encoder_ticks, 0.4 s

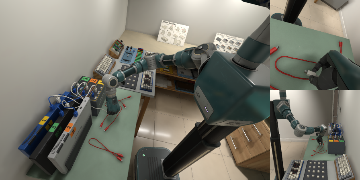R joints 40 46 -59 93 80 -76 -98, 468 -161 44, 29 -10 -95, -61 75 -26, 0, tips 15 37 124, 16 58 125, 7 45 64, -10 43 57, -22 41 52. Torso joints 793. Base. Camera 440 329 716, -14 -72 -68, -99 4 16
2502,2568,1378,3102,2953,1182,935,0,15,37,124,16,58,125,7,45,64,-10,43,57,-22,41,52,793,0,0,2048

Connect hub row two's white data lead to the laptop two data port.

2414,2638,1445,3168,2999,1325,948,0,17,48,120,18,45,120,7,45,63,-10,43,56,-22,42,52,793,0,0,2048
